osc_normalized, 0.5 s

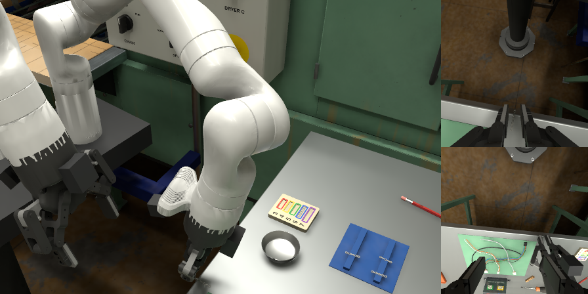R 517 18 963, 33 8 -94, -24 97 0, 85. L 581 148 817, -25 -8 -96, -30 95 0, 19. Camera 917 -212 1443, -48 62 -62, 79 61 0

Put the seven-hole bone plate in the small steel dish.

[0.000, 0.000, 0.000, 0.000, 0.000, 0.000, -1.00, -0.004, -0.004, -0.077, -0.010, 0.066, -0.253, 0.56]
